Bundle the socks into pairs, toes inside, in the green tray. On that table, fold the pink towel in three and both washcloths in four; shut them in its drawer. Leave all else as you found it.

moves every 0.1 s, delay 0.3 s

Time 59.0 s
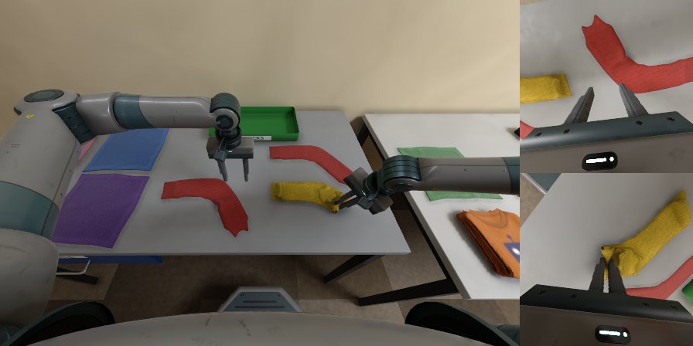C552 R570653334484596522444473579009e653557286 L478635350500600500400500501061e394561334 E500552

R492481503494489489500 L471498505
R491481504495490489500 L472497505
R490482505495490489500 L472497505e479495488
R488483506495490489500 L472497505
R487485507494489488495 L471497505
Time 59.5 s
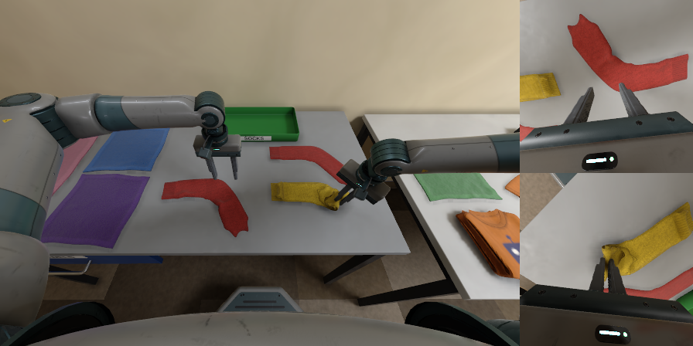C552 R568647335496599513430488570008e645550298 L467635352500600500400500501061e385561329 E500552

R485487507494489488500 L471498505
R484489508494489488500 L471497505
R483490508494489489500 L472497505
R483492508494489489500 L472497505
R483494508494489489500e455489532 L472497505
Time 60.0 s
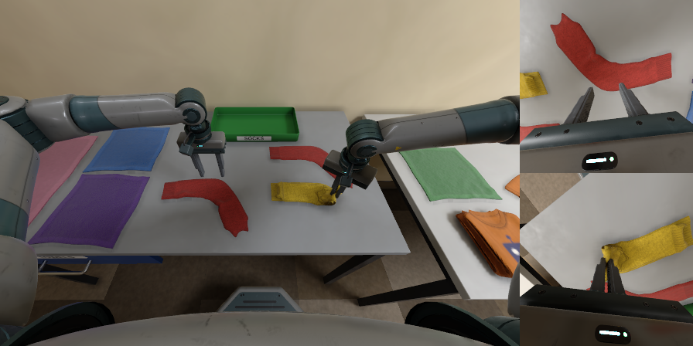C552 R563641338511599505419506559006e632543313 L455634355500600500400500501061e376559323 E500552

R483496508495489489500 L472497505
R483498509495490489500 L474497505
R483500509495490489500 L482498503
R483502509494489489500
R485504508494489489500 L498499500
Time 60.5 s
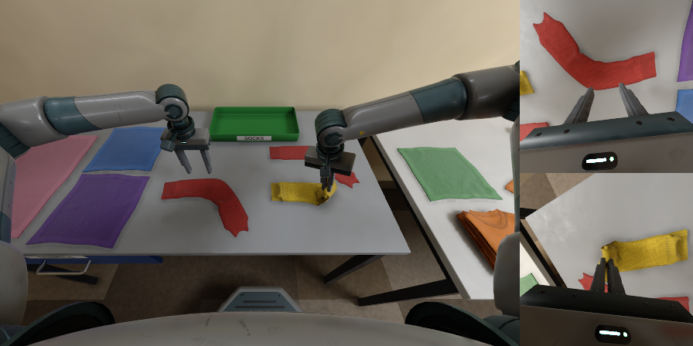C552 R556638342527596500414524545006e614539326 L443633357500600500400500501061e368558317 E500552

R486505508495489489500
R487507507495489489500
R487508506495489489500
R489509505495489489500
R490510505495489489500
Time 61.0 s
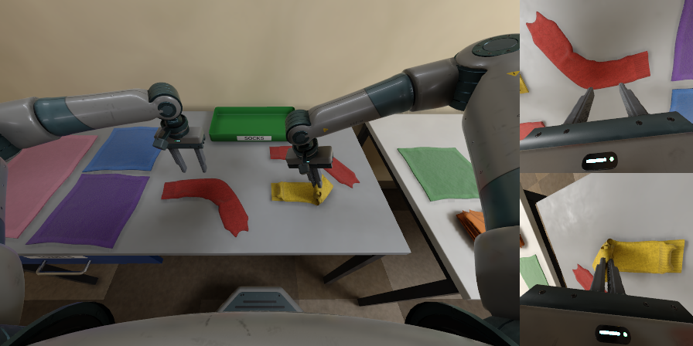C552 R550640346542591497413541529006e596540335 L441633358500600500400500501061e367558316 E500552

R492512504495489489500
R494513503494489489500
R496514502494490489500
R498513501495490490500
R499509500497493493500
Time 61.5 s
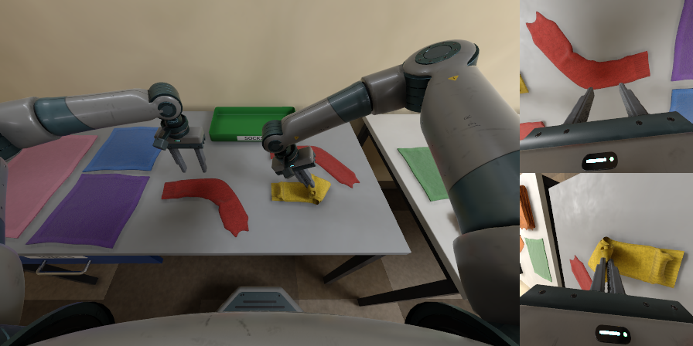C552 R545645348556582498418556511006e579545340 L441633358500600500400500501061e367558316 E500552

hold
hold
hold
hold
hold
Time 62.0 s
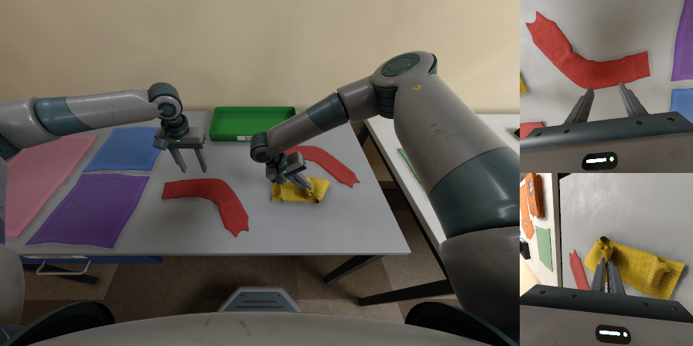C552 R545649349564577499423564501006e571549342 L441633358500600500400500501061e368558316 E500552

R502500499 L501499499
L502499499
R503500499
hold
hold
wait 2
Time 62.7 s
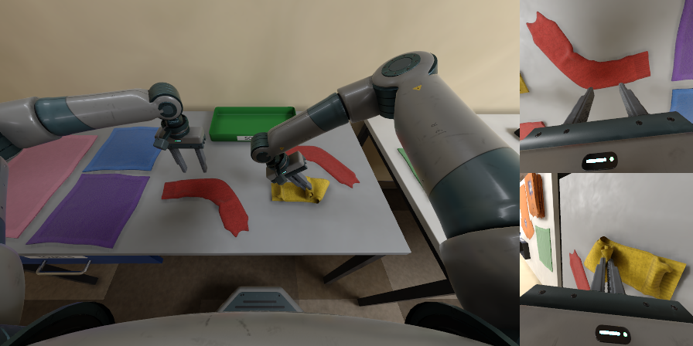C552 R545649349564577500423564501006e571549342 L442633358500600500400500501061e368558316 E500552

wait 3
R501499499500499500505
R501498499500499500516
R501496499
R500494499
R498490499
R496487499
R492482499
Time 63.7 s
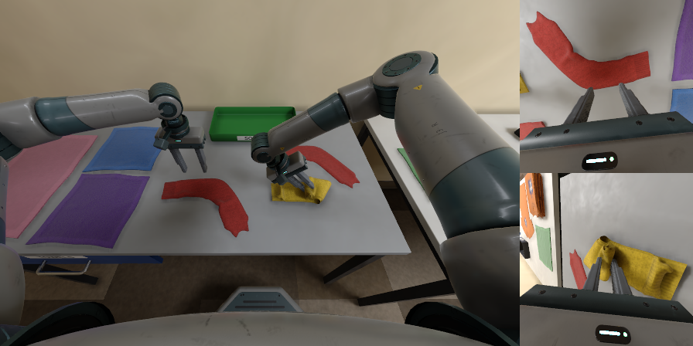C552 R545648349564577500423564501022e572548342 L442633358500600500400500501061e368558316 E500552

R489479499500500500504
R486480499
R485483499500501501505
R485490499500501505500
R485495499500500510505
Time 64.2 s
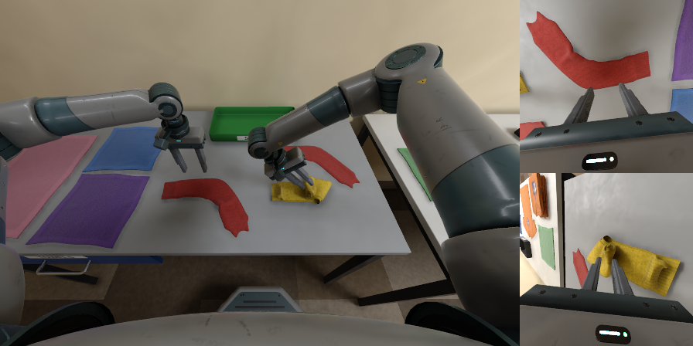C552 R542642349564577500423564501026e570544342 L442633358500600500400500501061e368558316 E500552

R485498499500500514500
R485499499500500515505e521495497
R483500499500500516500 Le502496502
R482501499500500516505
R481501499500500516500
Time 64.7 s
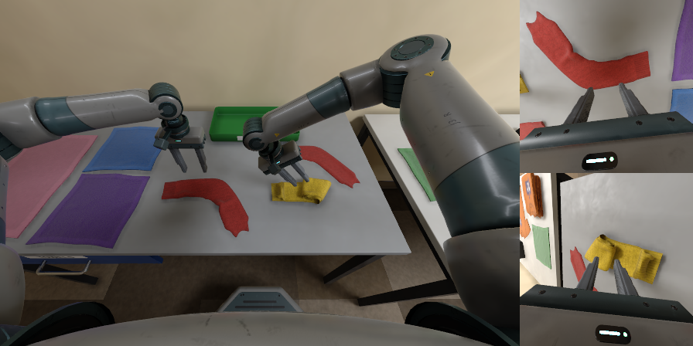C552 R535639349555583500417555501041e573541341 L442633358500600500400500501061e368558316 E500552

R481502499500500516504
R481503499500500516500
R480504499500500516505
R479505498500500516500
R478506498500500516505
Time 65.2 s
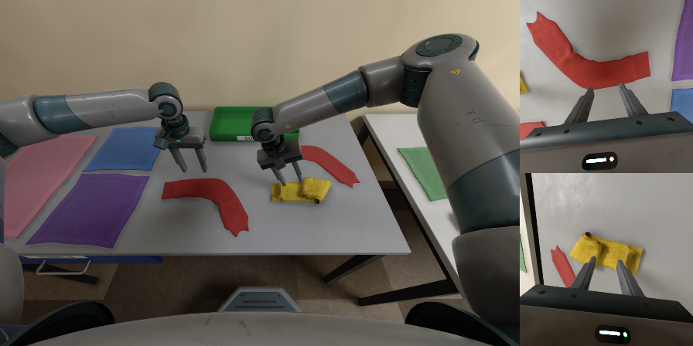C552 R527639349535594500406535501050e582542339 L442633358500600500400500501061e368557316 E500552

R477507499500500516500
R478508499500500515500
R484506499500500511500
hold
hold
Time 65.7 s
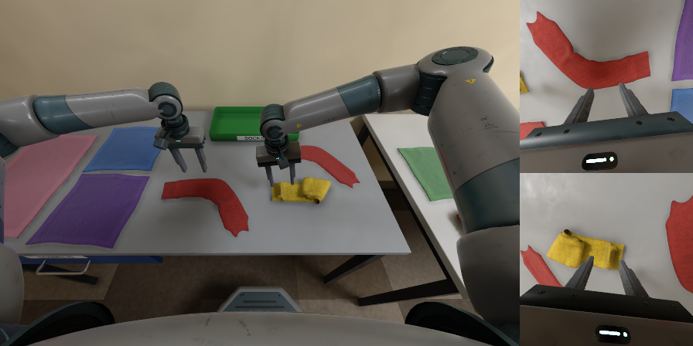C552 R518642349512599500401512501060e589547338 L442633358500600500400500501061e368557316 E500552

hold
hold
R501507499
R502514498500500500497
R503519498
R503519499
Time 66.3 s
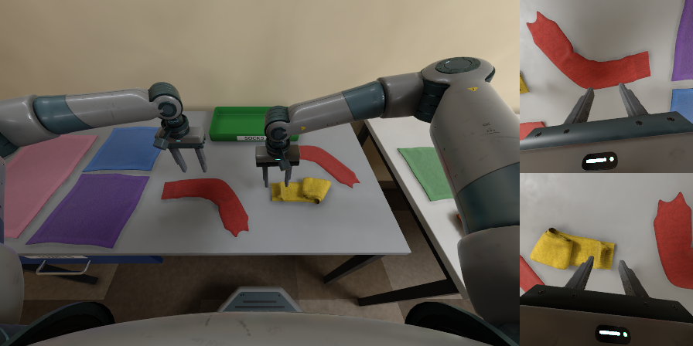C552 R514643349505600500400505501060e591549338 L442633358500600500400500501061e368557316 E500552

R502517499
R502514499e496506501
R501510499e496504501
R501508499e499505500
R501506499e498506500 Le501503501
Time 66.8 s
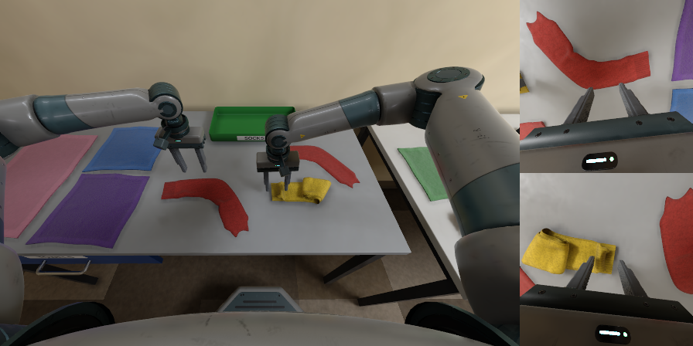C552 R515651349505600500400505501057e590554338 L442633358500600500400500501061e368557316 E500552

R501505499
hold
hold
hold
hold
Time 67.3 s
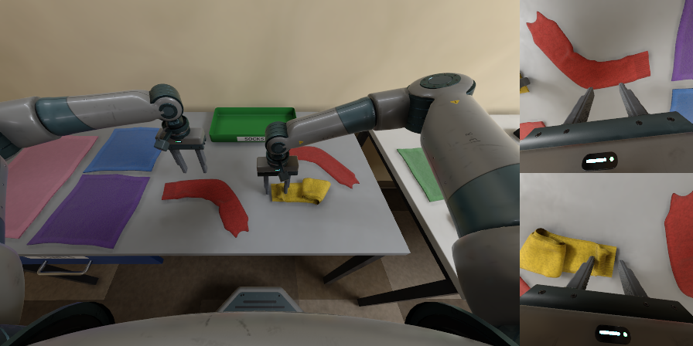C552 R515655349505600500400505501057e590556338 L442634358500600500400500501061e368558316 E500552

R502499499500500500492
R504499499500500500485
R506499499500500499500
R506500499500500499493
R506500499500500498500
R506500499500500498493
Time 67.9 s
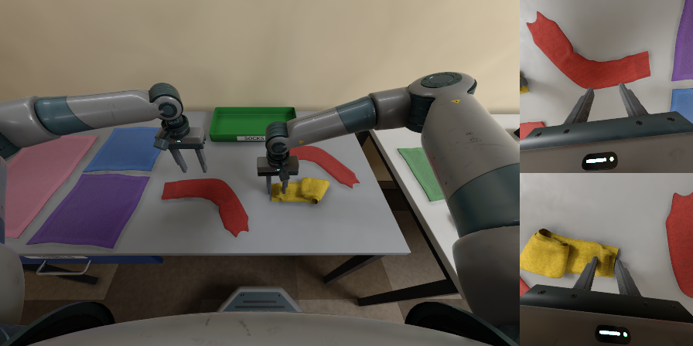C552 R516655349506600500400506501042e590555338 L442633358500600500400500501061e368557316 E500552

R506499499
R506499499500500498490
R506499499500500498493
R506500499500500497495
R506500499500500496500
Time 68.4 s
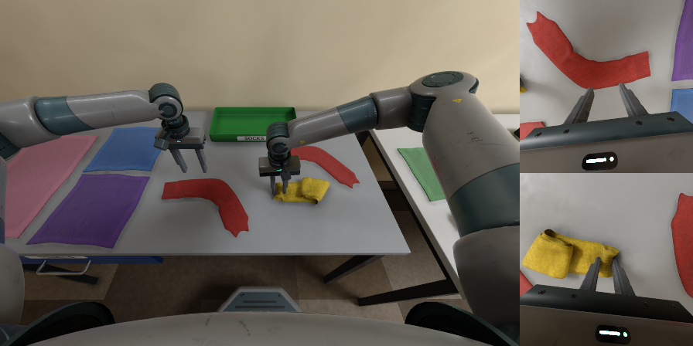C552 R518655349508600500400508501018e591555338 L442633358500600500400500501061e368558316 E500552

R505499499500500496500
R504499499500500497500
hold
hold
R501500499501500500493
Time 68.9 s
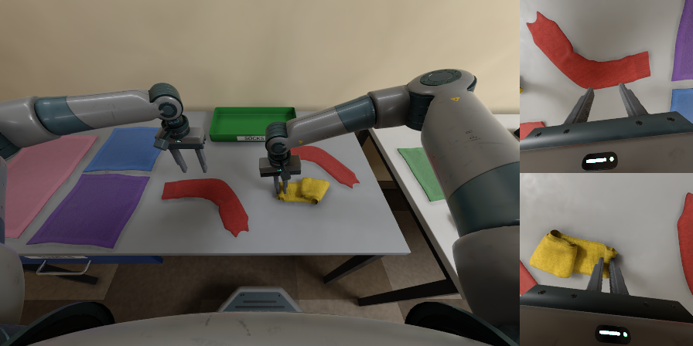C552 R520655349513599500401513501013e589554338 L442633358500600500400500501061e368557316 E500552

R501500499501500500493
hold
hold
hold
hold
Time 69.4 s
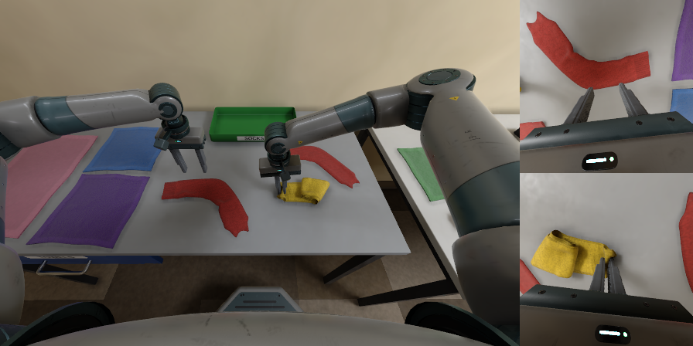C552 R521655349514599500401514501007e589554338 L442633358500600500400500501061e368557316 E500552

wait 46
R501494499500500504500
R502489499500500508500
R504484499500500512500
R506483499500500513500
R508482499500500514500
R510483499500500514500
R511484500500500514500
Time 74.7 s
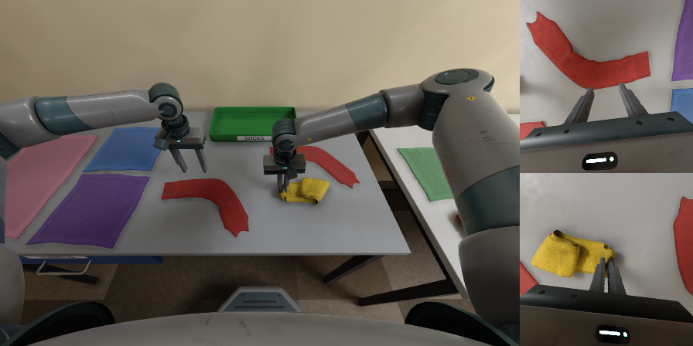C552 R521651348503600500400503501007e598553335 L442633358500600500400500501061e368557316 E500552

R513486499500500513500
R514488500500500513500
R516489499500500513500
R517490500500500514500
R517491499500500514500
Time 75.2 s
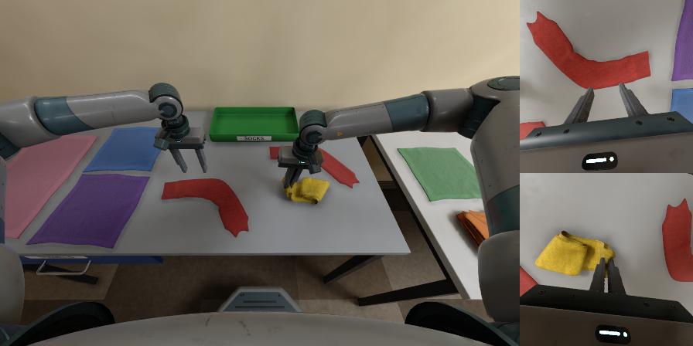C552 R526644349483599501401483501007e616553326 L442633358500600500400500501061e367557316 E500552

R517493499500500514500
R518494499500500513500
R518495500500500513500
R518497499500500513500
R517499499500500514500
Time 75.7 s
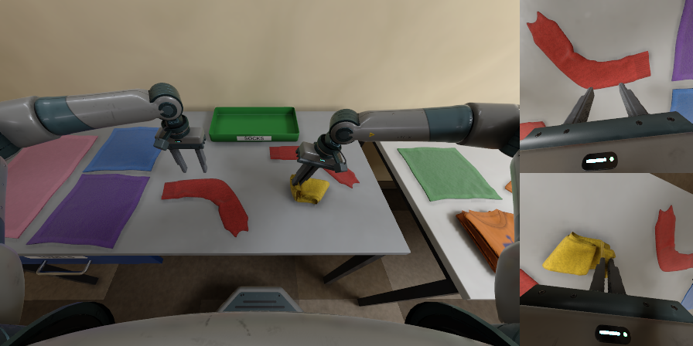C552 R533641349464593501407464500007e632557313 L442633358500600500400500501061e367557316 E500552

R516500499500500514500
R515501500500500514500
R514502500500501513500
R512504500500500513500e514512479
R511505499500500513500
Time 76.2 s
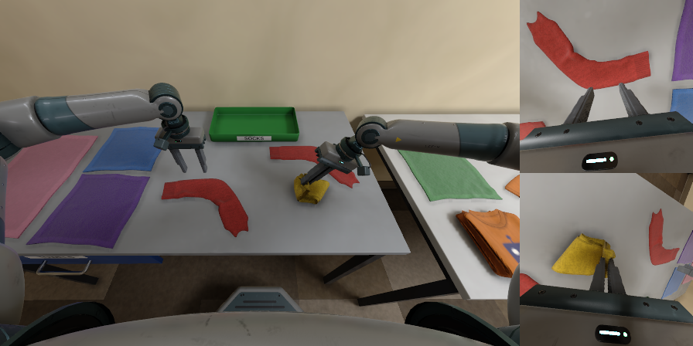C552 R540641349447585501415447500007e643562300 L441633358500600500400500501061e367558317 E500552

R509506499500500513500
R507506499500500514500
R505507499500500514500
R503506500500501513500
R501504500500501509500
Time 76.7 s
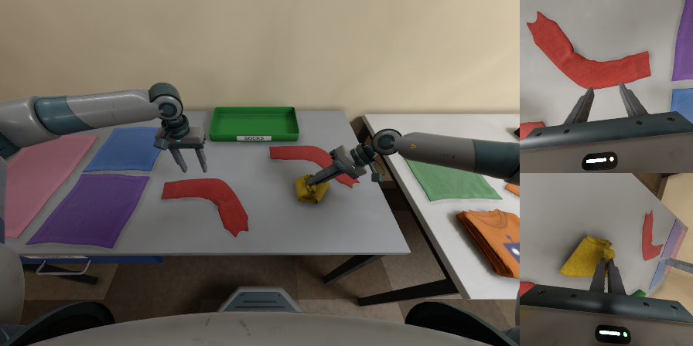C552 R545643349431573500427431500007e648568291 L442633358500600500400500501061e367557317 E500552

R500502499
R500500499
hold
hold
hold
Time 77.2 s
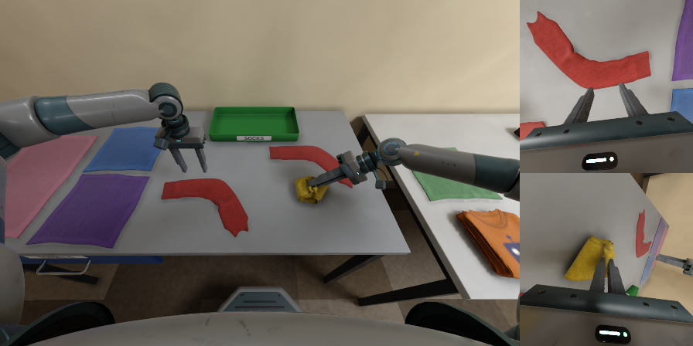C552 R546645349423564501436423501007e650573287 L441633358500600500400500501061e367557317 E500552

hold
R499499499
R497499498
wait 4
E503491
E512468
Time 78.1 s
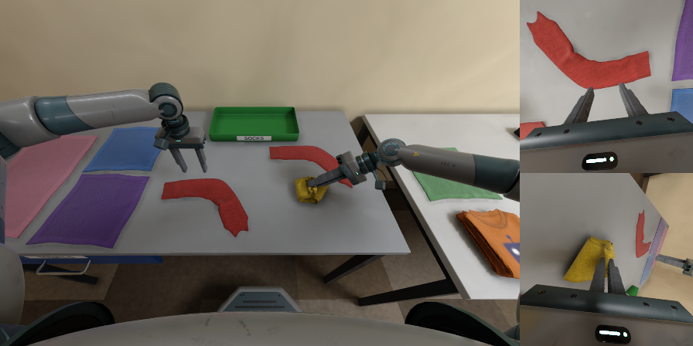C552 R545645349423564501436423501007e650573288 L441633358500600500400500501061e367557317 E500552

E523439
E530418
E530418
E522440
hold
hold
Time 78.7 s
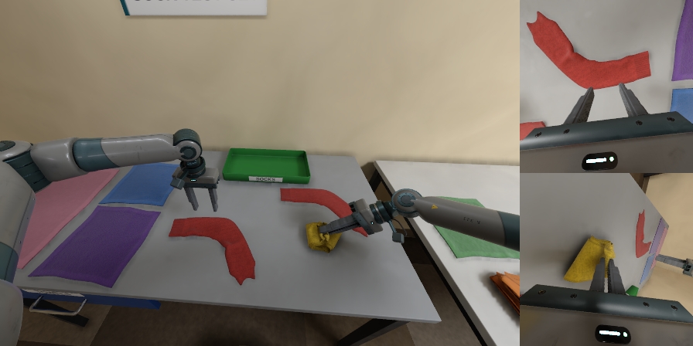C535 R557651340424564509436423508007e655579268 L455639361500600500401500511061e377563327 E506535

hold
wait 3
E500501
E494515
E483540
E472566
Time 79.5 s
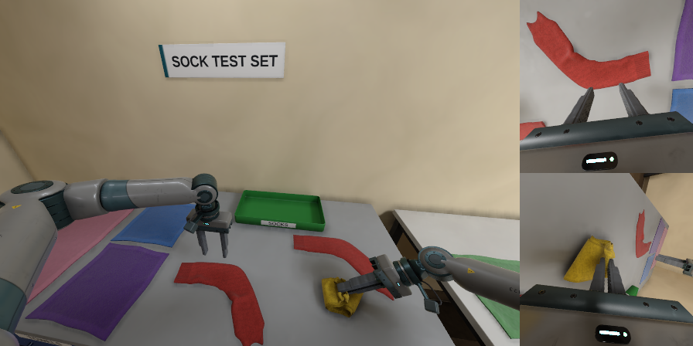C529 R562653337424564512437423511007e656581261 L461641362500600500401500516061e381565332 E509529

E467577
E472565
hold
hold
hold
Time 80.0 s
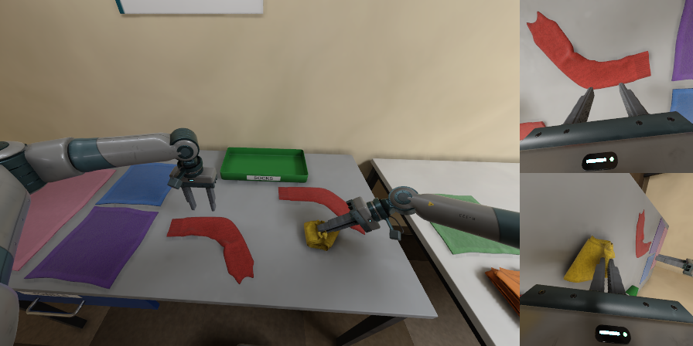C545 R548647346423564503436423503007e651575282 L445635358500600500400500503061e370560319 E502545

hold
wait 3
R501500499
R503501499
R504502499
R504501499500499500504
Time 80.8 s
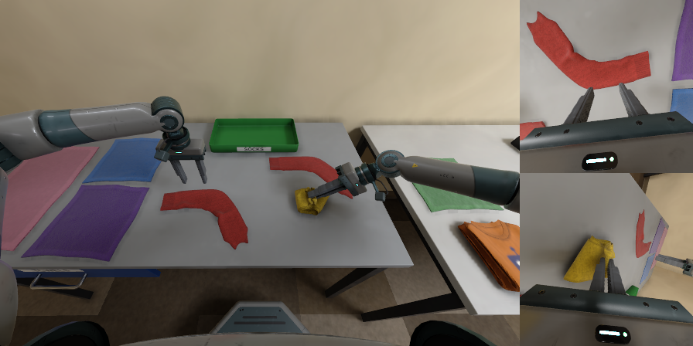C549 R545646348423564501436423501007e650574287 L441634357500600500400500501061e367558316 E500549

R503500499
R502498499500500500515
R502496499
R502494499
R506492499
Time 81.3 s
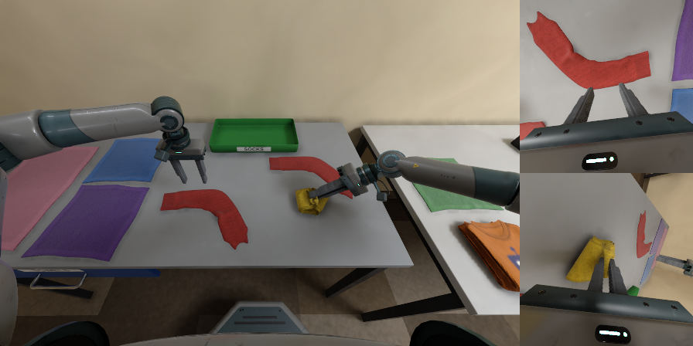C549 R547647348423564500436423501022e650574286 L441634357500600500400500501061e367558316 E500549

R509489499
R515486499
R518483499500500500504
R517484499
R513485499500500499515
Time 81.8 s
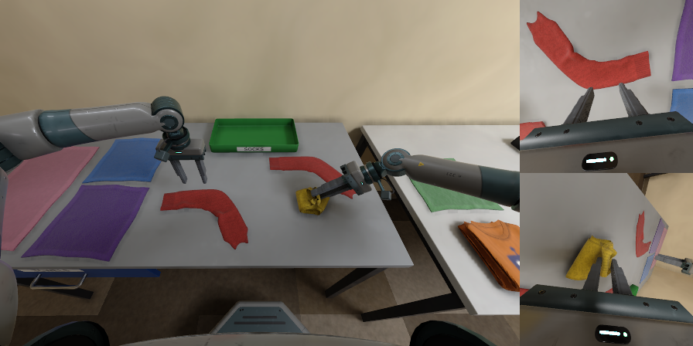C549 R550643348423564501436423501022e651573284 L441634357500600500400500501061e367558316 E500549

R508488499500499493500
R503490499500499486514e497480512
R500492499500499481500
R499493499500500479515
R498494499500500479500
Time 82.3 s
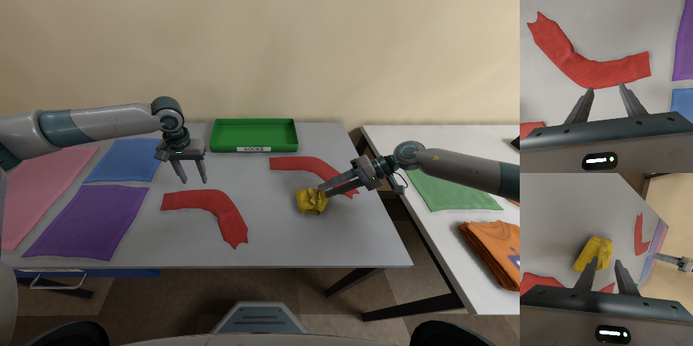C549 R555638348427569500431427501055e653568282 L441634357500600500400500501061e367558316 E500549

R498494499500500479514
R497494500501500478500
R496494500501500478515
R495495500500500478500
R494496499500500479514e472481538
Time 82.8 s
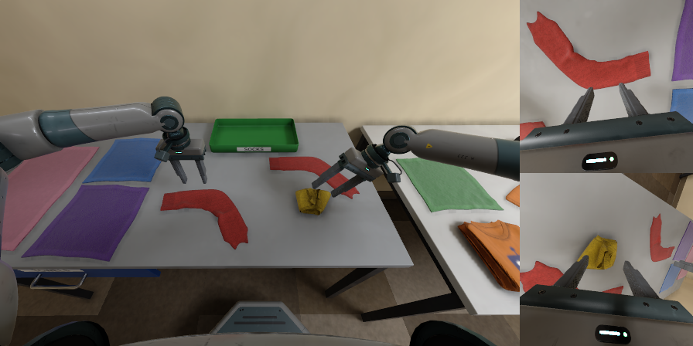C549 R554636348451587500413451501084e649559292 L441634357500600500400500501061e367558316 E500549

R492496499500500479500e467480540
R491496499500500479515
R488497499500500479500
R488498499500500480500
R490498499501500485500
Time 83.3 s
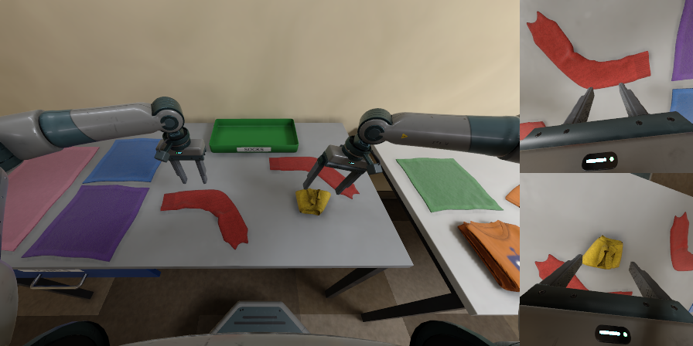C549 R552635348481598500402481501128e637551307 L441635357500600500400500501061e367559316 E500549

hold
hold
hold
hold
hold
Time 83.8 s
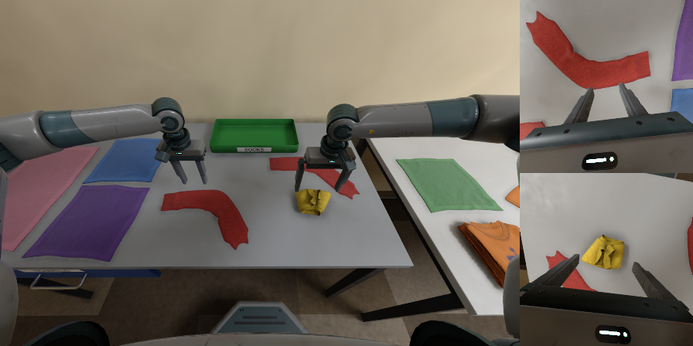C549 R549634348500600500400500501128e626547318 L442635357500600500400500501061e368559316 E500549

hold
hold
R501499500
hold
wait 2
R504505499
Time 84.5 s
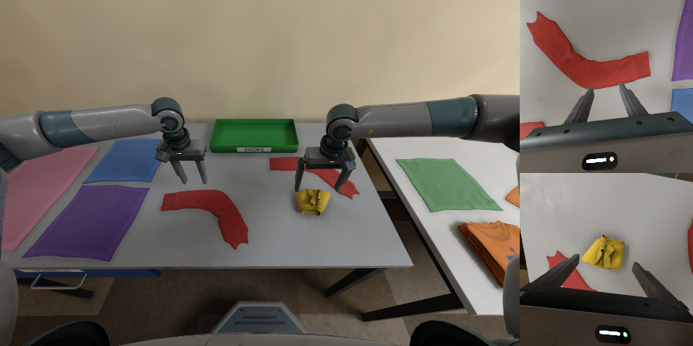C549 R549634348500600500400500501128e626548318 L441635357500600500400500501061e367559316 E500549

R507510500
R510514500
R510514500
R509514499
R509514499
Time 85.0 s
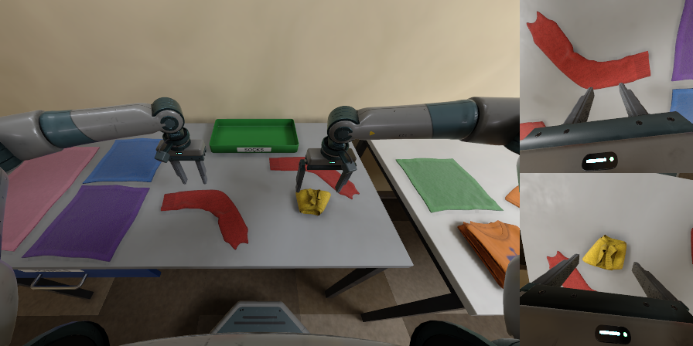C549 R551637348500600500400500501128e627549317 L441635357500600500400500501061e367559316 E500549

R508513499
R507513500
R506514500
R505515499
R505513499
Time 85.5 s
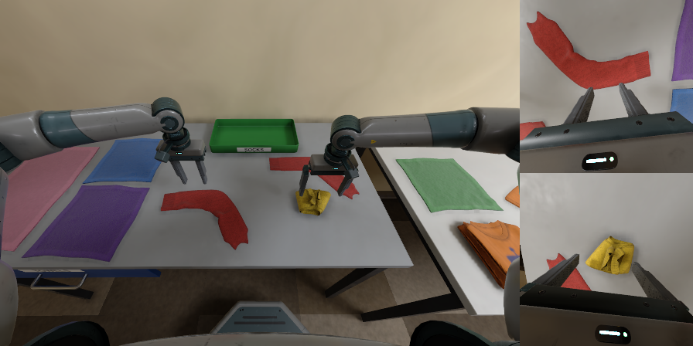C549 R554643349500600500400500501128e629553315 L441635357500600500400500501061e367559316 E500549

R506510499e501504499
R508506499e502501498
R510503499
R512500499
R514499499
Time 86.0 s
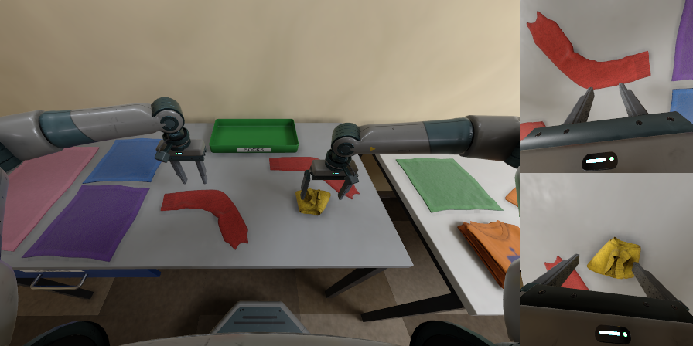C549 R557648349500600500400500501128e630555314 L441634357500600500400500501061e367558316 E500549

R516499499
R518499499
R518499499
R518499499
R517500499
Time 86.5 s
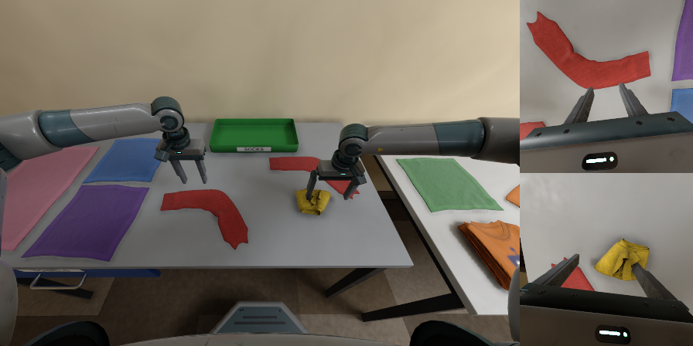C549 R563649349500600500400500501128e634555310 L441634357500600500400500501061e367558316 E500549

R517500499
R517500499
R518500499
R517501499
R516501499
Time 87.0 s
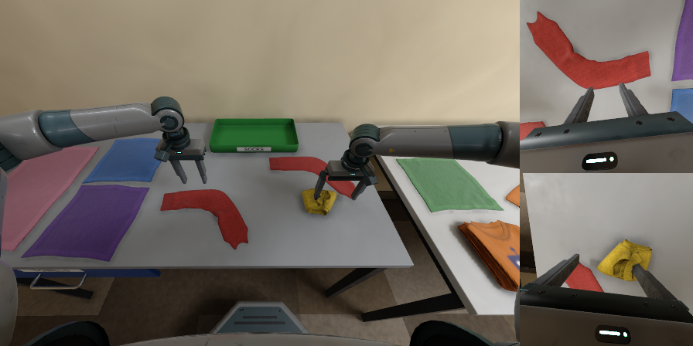C549 R570649348500600500400500501128e639555305 L441634357500600500400500501061e367558316 E500549

R512501499
R510499500
R507497499
R505493499
R503488499
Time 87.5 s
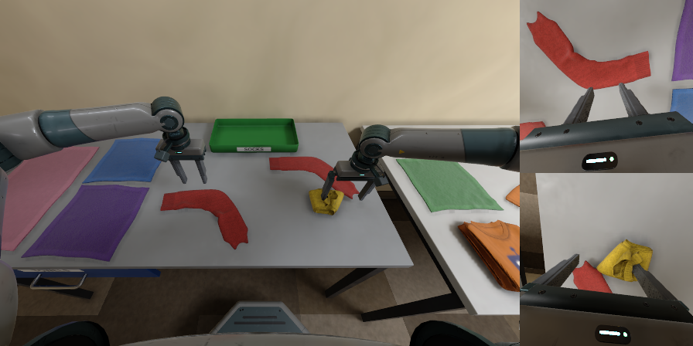C549 R576649349500600500400500501128e642555301 L441634357500600500400500501061e367558316 E500549

R502483499e500490500 Le501500501
R501479499
R501477499
R500483499
R500490499
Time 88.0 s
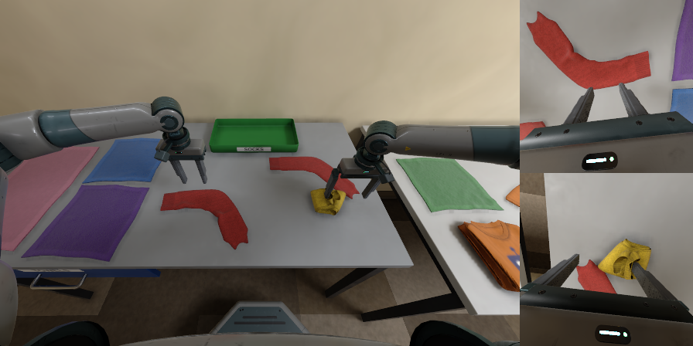C549 R578645348500600500400500501128e643552300 L441634357500600500400500501061e367558316 E500549

hold
hold
hold
hold
hold
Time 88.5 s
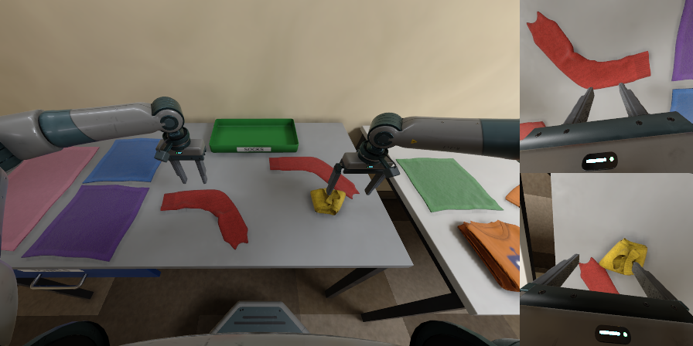C549 R578640348500600500400500501128e644550299 L441634357500600500400500501061e367558316 E500549

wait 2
R491499496505502499500
R482499492511504499500
R474500489515506498500
R473499489516507499500
R475499491516507499500
R478500493517507499500
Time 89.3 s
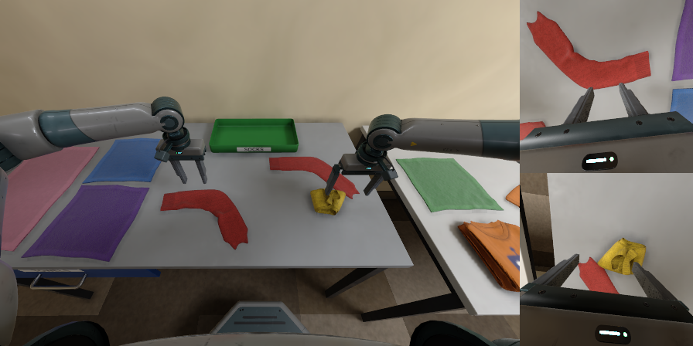C549 R575640347501600507400501504128e644551299 L441634357500600500400500501061e367558316 E500549

R481500494517507499500
R484500495517507498500e488511515
R488500496516507498500
R492500497516506499500
R496502499511504499500
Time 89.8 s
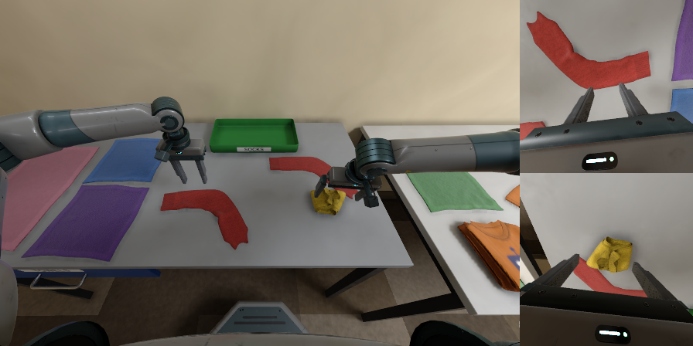C549 R565641344506595531401501514128e640555304 L441634357500600500400500501061e367558316 E500549

R498505500506502500500
R500510502
R500515504
R501519506
R501522507
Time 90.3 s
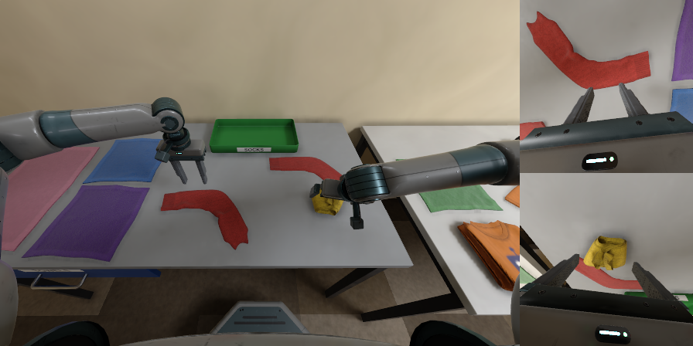C549 R562642344510588546402500521128e637560307 L441635357500600500400500501061e367559316 E500549

R502525508
R503525509
R502518507
hold
hold
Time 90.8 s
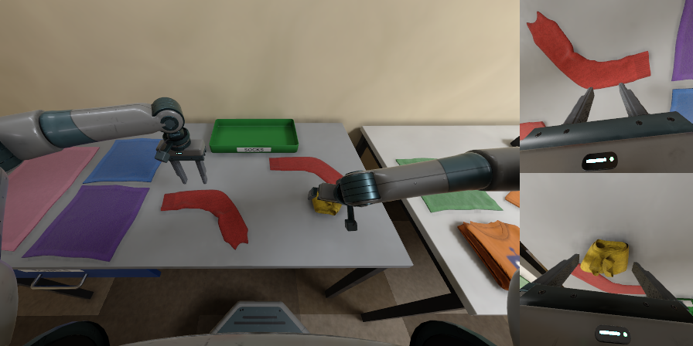C549 R563651347510588546402500521128e636566307 L441635357500600500400500501061e367559316 E500549

hold
hold
R500499499500500500490
hold
hold
hold
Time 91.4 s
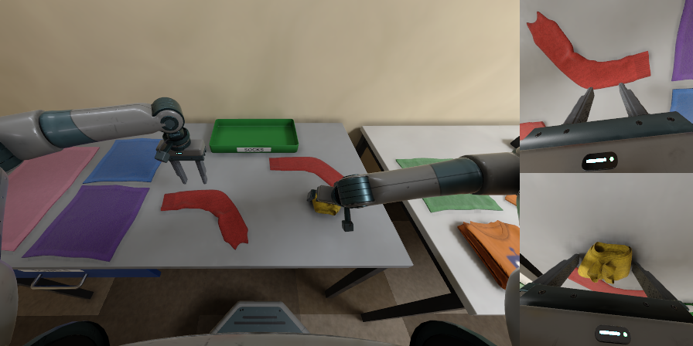C549 R563655349510588546402500521128e636567307 L441635357500600500400500501061e367559316 E500549

R500499499500500500490
hold
hold
hold
R499499499501500500490
